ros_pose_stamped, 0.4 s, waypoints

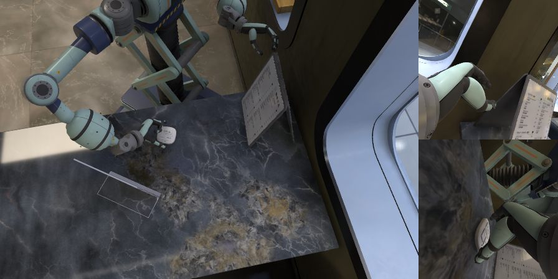R 293 -368 771, 59 46 -67, -60 80 3, 65, tips 15 -8 124, 15 102 125, 6 43 74, -10 40 66. L 480 81 967, 77 -57 -29, -64 -70 -33, 34, tips 15 -22 124, 21 -71 125, 4 -71 125, -12 -72 122. Camera 770 -749 1998, -23 34 -91, 83 56 0
right_pose: {position: {x: 0.2933, y: -0.3681, z: 0.7710}, orientation: {x: -0.282, y: 0.868, z: 0.141, w: 0.384}}
right_gripper: {position: 0.0655}
right_thumb: {thumb_x: 0.0146, thumb_y: -0.0080, thumb_z: 0.1243}
right_index: {index_x: 0.0147, index_y: 0.1017, index_z: 0.1249}
right_middle: {middle_x: 0.0061, middle_y: 0.0432, middle_z: 0.0739}
right_ring: {ring_x: -0.0098, ring_y: 0.0399, ring_z: 0.0656}
left_pose: {position: {x: 0.4803, y: 0.0813, z: 0.9672}, orientation: {x: 0.708, y: -0.381, z: 0.589, w: 0.084}}
left_gripper: {position: 0.0339}
left_thumb: {thumb_x: 0.0152, thumb_y: -0.0222, thumb_z: 0.1242}
left_index: {index_x: 0.0208, index_y: -0.0711, index_z: 0.1251}
left_middle: {middle_x: 0.0039, middle_y: -0.0711, middle_z: 0.1249}
left_ring: {ring_x: -0.0125, ring_y: -0.0716, ring_z: 0.1216}

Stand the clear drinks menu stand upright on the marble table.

right_pose: {position: {x: 0.2934, y: -0.3684, z: 0.8200}, orientation: {x: -0.282, y: 0.868, z: 0.141, w: 0.384}}
right_gripper: {position: 0.0656}
right_thumb: {thumb_x: 0.0145, thumb_y: -0.0076, thumb_z: 0.1245}
right_index: {index_x: 0.0146, index_y: 0.1019, index_z: 0.1248}
right_middle: {middle_x: 0.0061, middle_y: 0.0432, middle_z: 0.0740}
right_ring: {ring_x: -0.0098, ring_y: 0.0399, ring_z: 0.0657}
left_gripper: {position: 0.0340}
left_thumb: {thumb_x: 0.0150, thumb_y: -0.0215, thumb_z: 0.1242}
left_index: {index_x: 0.0208, index_y: -0.0712, index_z: 0.1251}
left_middle: {middle_x: 0.0039, middle_y: -0.0712, middle_z: 0.1249}
left_ring: {ring_x: -0.0124, ring_y: -0.0715, ring_z: 0.1220}
